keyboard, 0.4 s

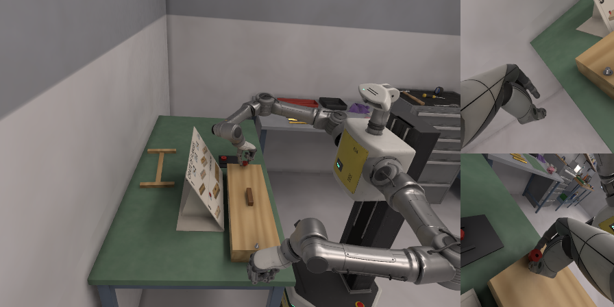R 129 781 1245, -1 100 1, 86 0 51, 13, tips 15 30 134, 17 71 135, 7 48 68, -11 47 60. L 146 763 560, 0 100 0, 100 0 1, 14, tips 15 -29 134, 16 -72 135, 7 -47 80, -11 -43 71. Base. Camera 866, 4 51 86, 100 -7 0

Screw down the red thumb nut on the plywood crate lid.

R> d1 e34 x13
